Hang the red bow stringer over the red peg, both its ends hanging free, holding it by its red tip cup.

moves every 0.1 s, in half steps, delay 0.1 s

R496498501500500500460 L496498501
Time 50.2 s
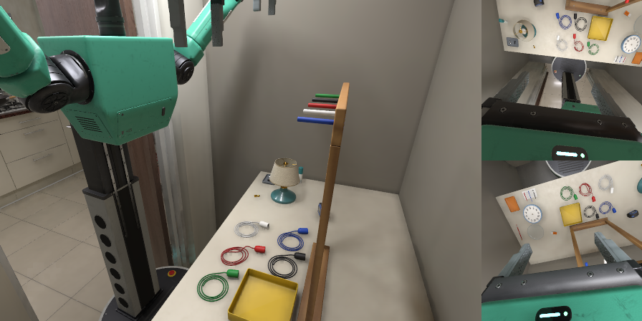C524 R479501383500600500544500590110e404462331 L516481468500600500457500410110e493448556

R498508504500500500460 L496498501
R501524510500500500460
R506548519500498500464
R513570526e530516498
R515588532501498501500e537520499
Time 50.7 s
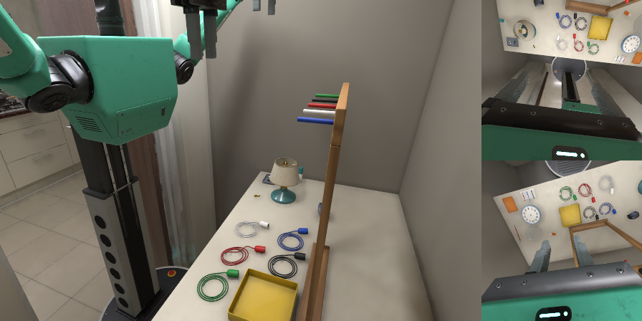C524 R481511387500600500543500590040e407464330 L515481468499600500457500410110e493448556

R516596536501496501500e544524501
R515598538501496499500e548528503
R515598538501496499500e549528504
R513600536e553530509
R516600536500496500500e557534511
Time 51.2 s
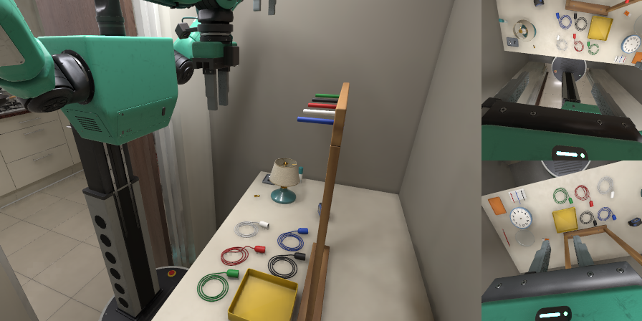C524 R486538396499600501540499591040e420471332 L515481468499600500457500410110e493448556

R516600536501496499500e560536514
R518598538501496499500e560536516
R516598536500496497500e561540521
R516598536499496499500e564544524
R516596536500496500500e564546527
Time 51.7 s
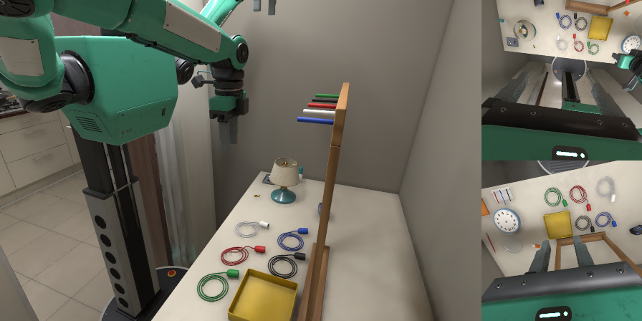C524 R491565406499600501537500593040e436481337 L516481468499600500457500410110e493448556

R518598538501496499500e562550528
R519600537500494497500e560554532
R519598537e560556538
R519598537500496497500
R519598537500496497500
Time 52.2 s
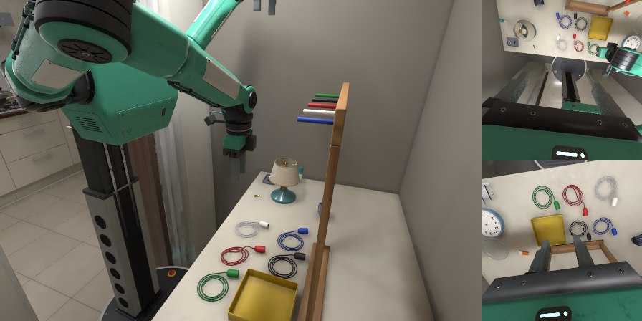C524 R497592416500600501533499594040e452495346 L516481468499600500457500410110e492448556

R521598535499494499500
R521598535e548568545
R521596535501496499500e542566548
R522598537501496499500e537572545
R522598537500494497500e534580547
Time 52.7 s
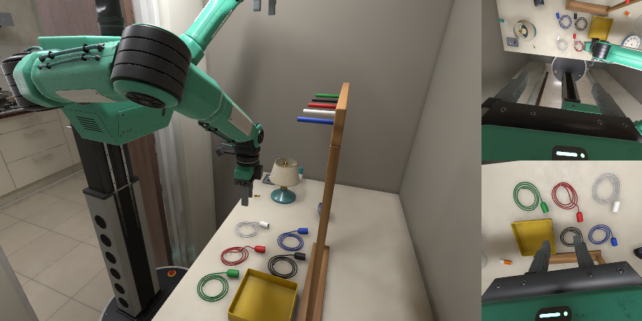C524 R503619426500600500529500596040e464513358 L516481469499600500457500410110e493448556

R523596535500494497500e529578551
R523598535499496499500
R526596536500496500500
R526592536501496499500
R522588531500496497500
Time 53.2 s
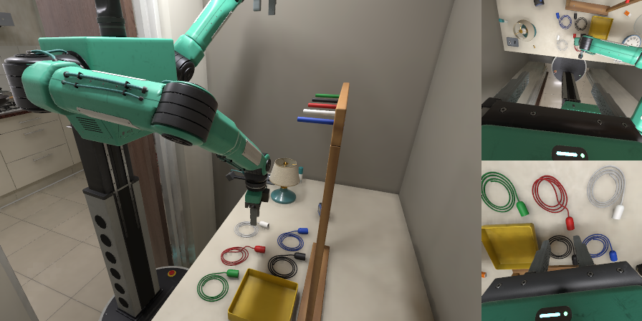C524 R510645436500600500525500597040e471534372 L516481469499600500457500410110e492448556

R518572527499496499500
R513550521e493564528 L496498498
R506528510501498499500e488550508
hold
hold
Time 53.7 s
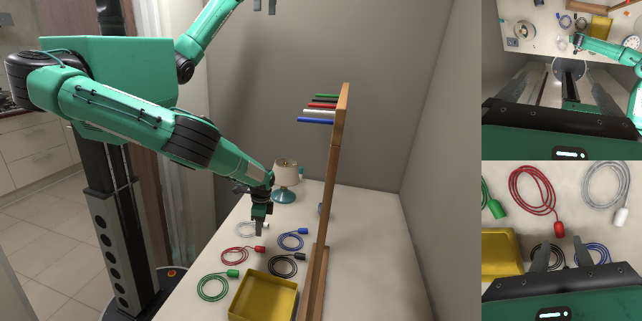C524 R514658440500600500523500597040e470548379 L516481469499600500457500410110e493448556

hold
hold
hold
hold
R496496498
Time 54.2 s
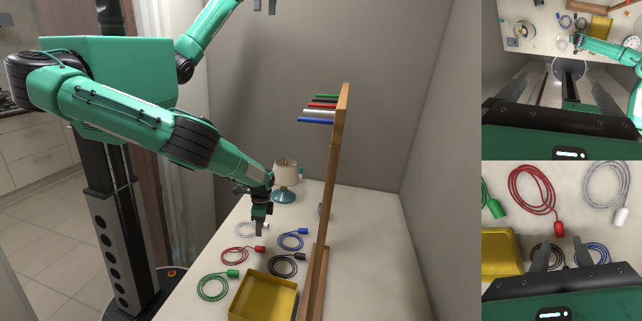C524 R514657440500600500523500597040e470547379 L516481469499600500457500410110e493448556

hold
hold
hold
R497500500
R497514497
R498532494500502500500
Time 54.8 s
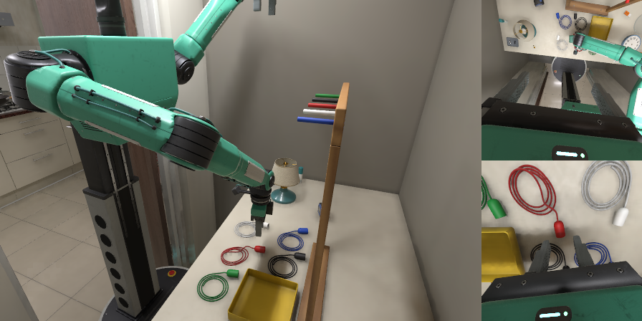C524 R514658440500600500523500597040e470548379 L516481469499600500457500410110e493448556

R496550493
R498562494
R499560496e482558519
R497552497e478560514
R497542497e482548513
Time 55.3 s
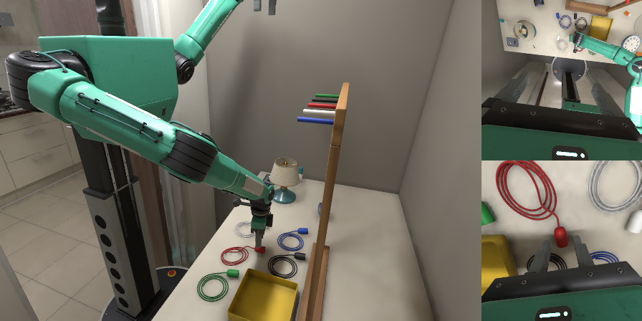C524 R514672438499600500523500597040e466561383 L516481469499600500457500410110e493448556

R499536499e488536516
R500520500
hold
R497496500499500499500
R497496500499500499460
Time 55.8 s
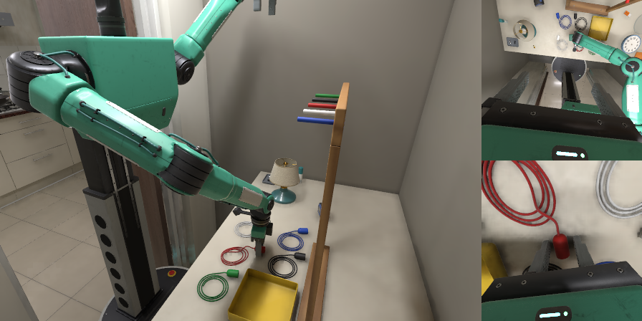C524 R514679438500600500524500597040e464565385 L516481469499600500457500410110e492448556

R497498500
hold
hold
hold
hold
R499482499503504497500
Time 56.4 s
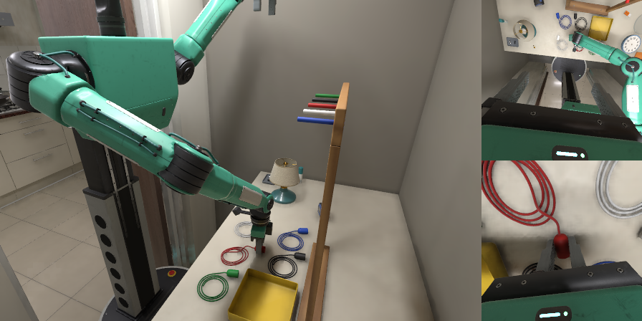C524 R514679438500600499524501597023e464565385 L516481469499600500457500410110e493448556

R499464499505510493500
R502436496508518488500
R502416496511522482500
R500398494513526481500
R497394497513526481500
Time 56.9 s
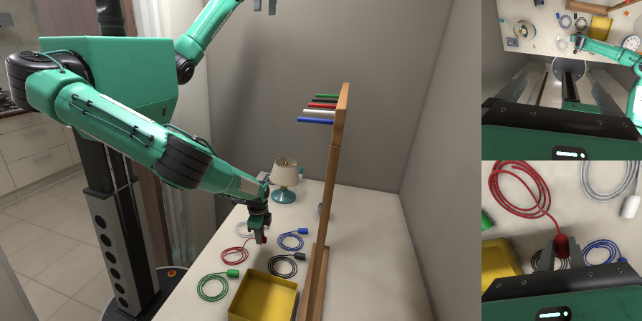C524 R514661438513599506539490592023e465553371 L516481468499600500457500410110e492448556

R499388496513528478500
R498388494511528477500
R498388494509528476500
R499390493509528476500
R498388491509526476500
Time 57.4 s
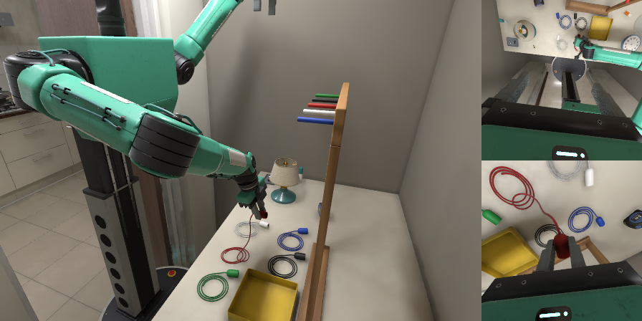C524 R515632437536593509556471578023e461539356 L516481469499600500457500410110e493448556

R498386489509526476500
R498388489507528475500
R501388489507528475500
R501390489506526473500e489466478
R502388485507526472500e490464482
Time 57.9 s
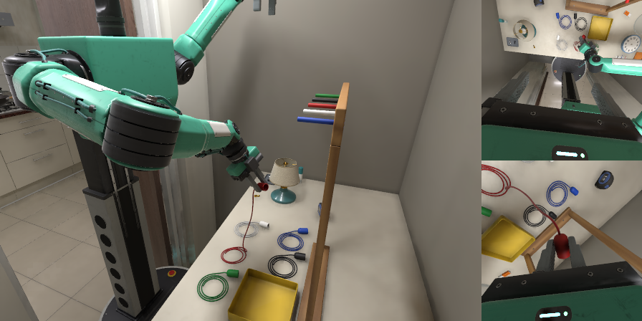C524 R515602434557582504564452560023e457530347 L516481468499600500457500410110e493448556

R502392485507526472500
R502396485506526473500
R505396485506526473500
R507398483506526473500
R510402481506526471500
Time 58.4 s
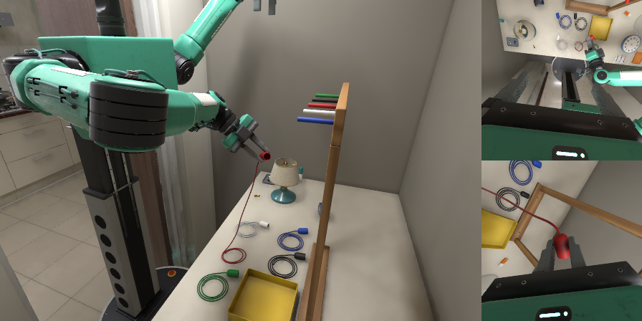C524 R516574430575565493562433541023e455522345 L516481468499600500457500410110e493448556

R511404479506524471500
R513408481506524471500
R514412480506524471500e506470510
R517414477506524471500e506458513
R520418474506524471500e503436513
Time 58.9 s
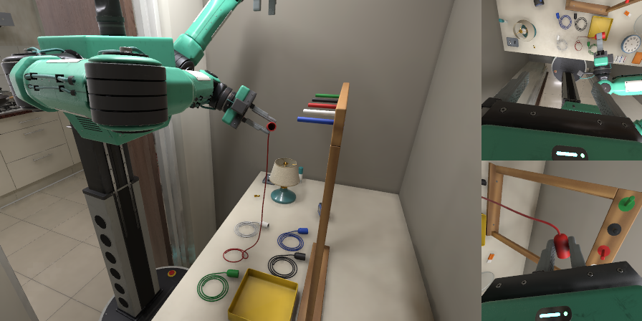C524 R521550424587544478549416524023e456513346 L516481468499600500457500410110e493447556

R523426474506524471500e503420519
R526428472506522471500e500414524
R529436472506522471500e500420527
R532440469508522469500e498424531
R534448470508520469500e499432535
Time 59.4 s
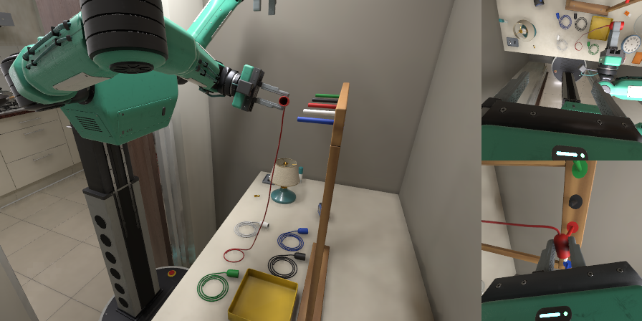C524 R529532417590521461527404510023e457492353 L516481469499600500457500410110e493448556

R540452467508520469500e501438537
R543462467509518471500e503450540
R543470470507516472500e506456543
R533478476506512479500e506472537
R522486483504508486500e506486524
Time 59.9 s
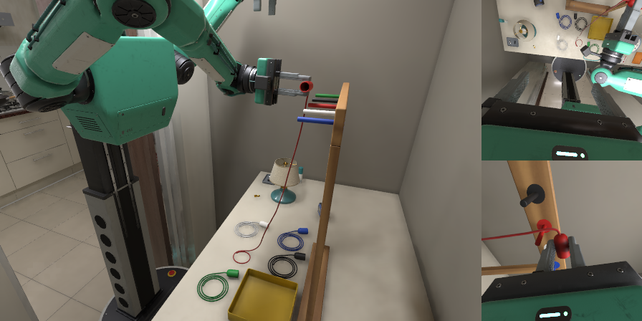C524 R540522409586502448503400501023e457478363 L516481469499600500457500410110e493448556

R509494489502504493500e505498512
Re502498506
hold
hold
hold
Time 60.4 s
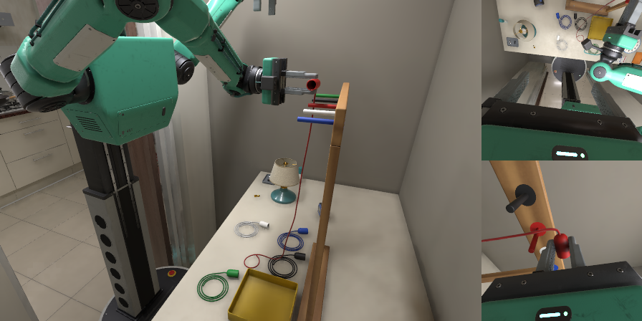C524 R542522408585500447500400500023e458477365 L516481468499600500457500410110e493448556

hold
hold
hold
hold
hold
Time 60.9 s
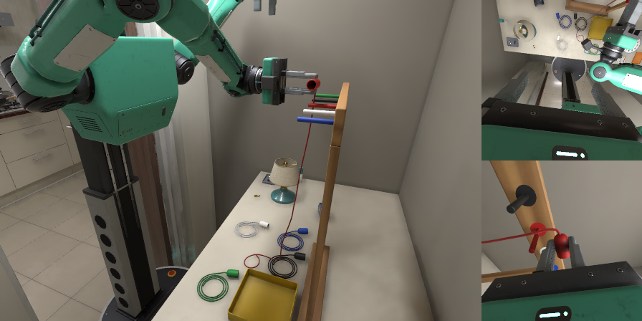C524 R542522408585500447500400500023e458477365 L516481469499600500457500410110e493448556

hold
hold
hold
hold
hold
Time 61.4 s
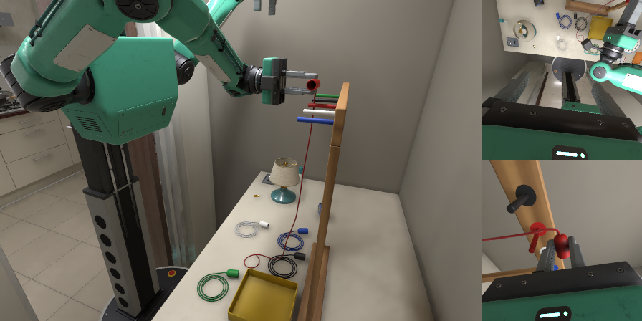C524 R542522408585500447500400500023e458477365 L516481469499600500457500410110e493448556

hold
hold
hold
hold
hold
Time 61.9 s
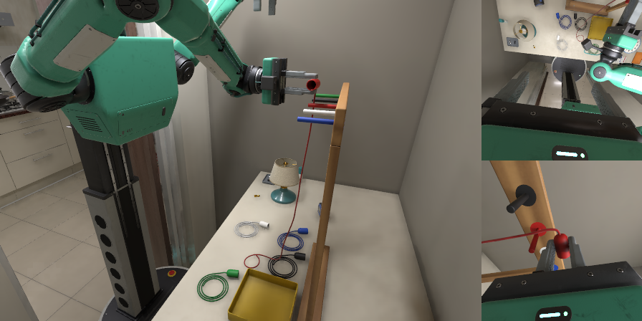C524 R542522408585500447500400500023e458477365 L516481469499600500457500410110e493448556

hold
hold
hold
R512498489e500492506
R525498477501502499500e498482513
R532500464e494490500
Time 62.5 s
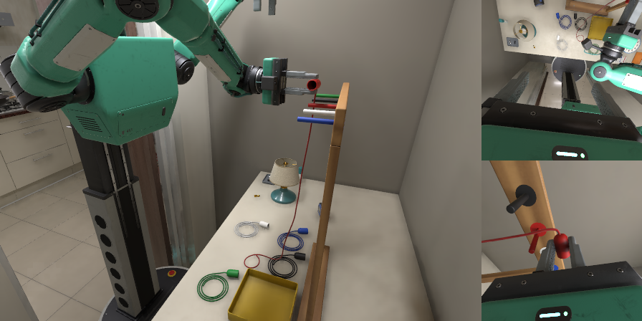C524 R544522407585499447500400500023e458475367 L516481469499600500457500410110e493448556

R527506455501500501500e493504483
R511518455
R494530463
R487544479
R491554492
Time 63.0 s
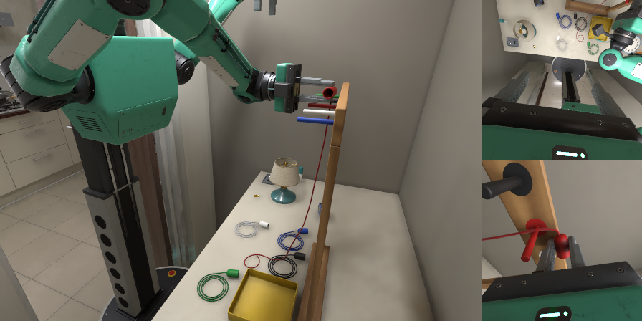C524 R548527397584500446500400500023e457478362 L516481468499600500457500410110e493448556

R496558501
R499560501
R497560500
R497562497504500499500e521542508
R502576496516502497500e522554507
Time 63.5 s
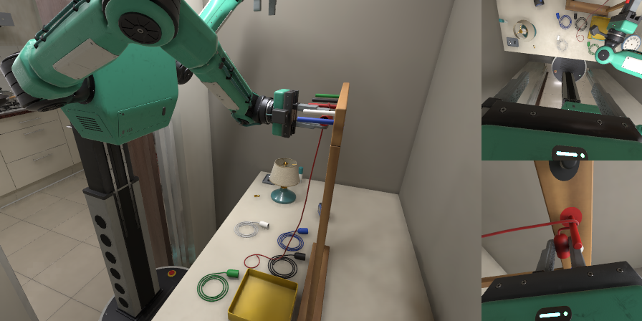C524 R548543397584500446500400500023e462489363 L516481469499600500457500410110e493448556

R507590496526502493500e524562509
R512598495533504492500e523566511
R512602495536504492500e521564511
R512604495537504494500e519566513
R510604496539504492500e517560517
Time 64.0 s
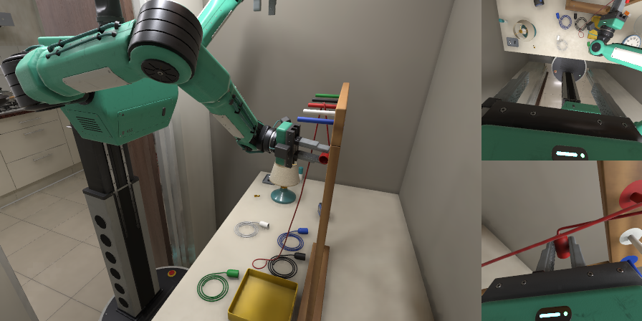C524 R551569396583509445493404473023e468505366 L516481469499600500457500410110e493448556

R504602499539504492500e515560516
R500600500536504492500e511564512
R497598503536506492500e509564513
R494598505539506492500e506562513
R488598508539508492500e503560513
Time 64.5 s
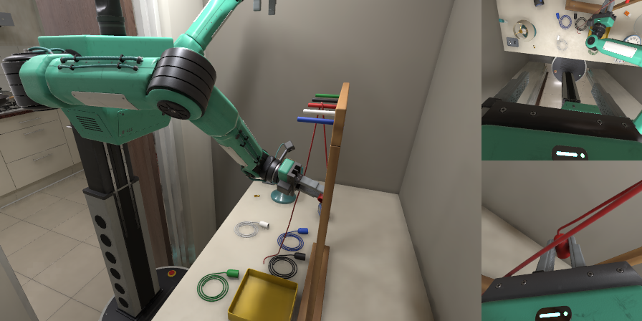C524 R553596396582521446484419443023e471522370 L516481469499600500457500410110e492448556

R484594509536508492500e502560514
R480588510533508492500e500556516
R480584510532508493500e499552514
R485562508526508496500e500538516
R488544505517504498500e501526513
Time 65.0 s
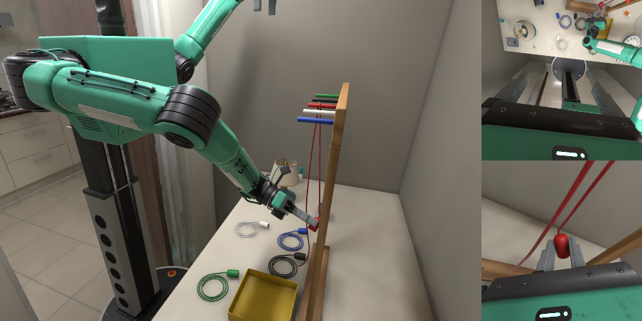C524 R550621398580532449474442423023e471535374 L516481469499600500457500410110e493448556

R491518502507502499500
hold
hold
hold
hold
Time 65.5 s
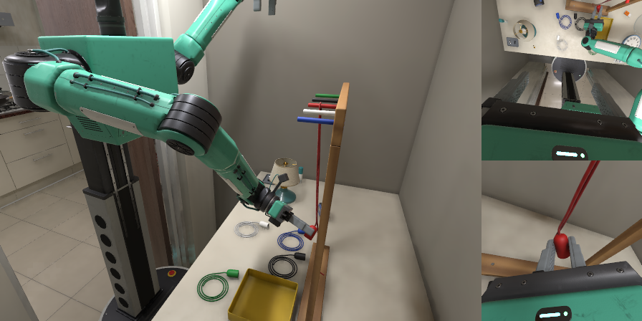C524 R548625399579534449472446420023e471536375 L516481469499600500457500410110e493448556

hold
hold
R499498499501500499518
hold
hold
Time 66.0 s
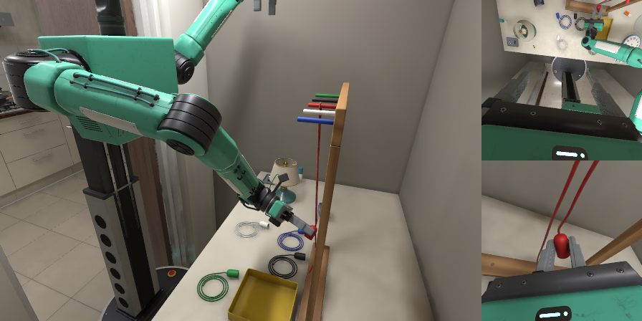C524 R549625399579534449472447420041e471537375 L516481469499600500457500410110e493448556

hold
R493498501
R477494507
R458490516
R432486526
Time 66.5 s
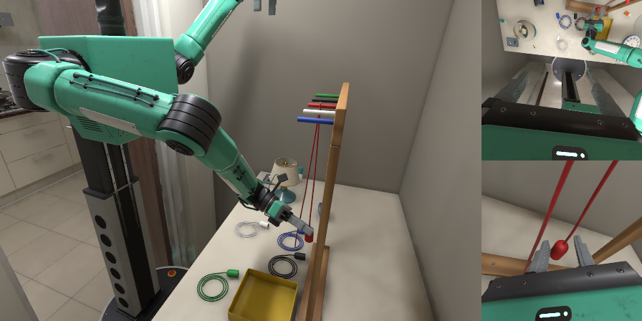C524 R546624400579534449472447420041e471536374 L516481469499600500457500410110e493448556

R412484533e501490499
R403482535
R409482535
R428486527
R452490515
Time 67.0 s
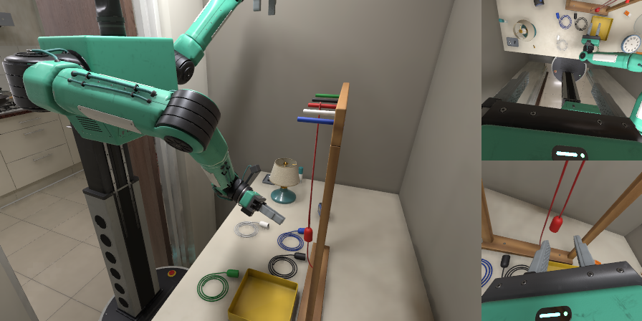C524 R524620409579535450473447420041e471535373 L516481469499600500457500410110e493448556

R477496507
R490498504
R497498500
hold
hold
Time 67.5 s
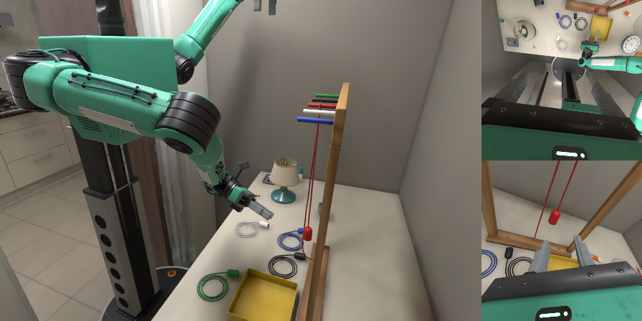C524 R520620411579534449472447420041e471535373 L516481469499600500457500410110e493448556

hold
hold
hold
hold
hold
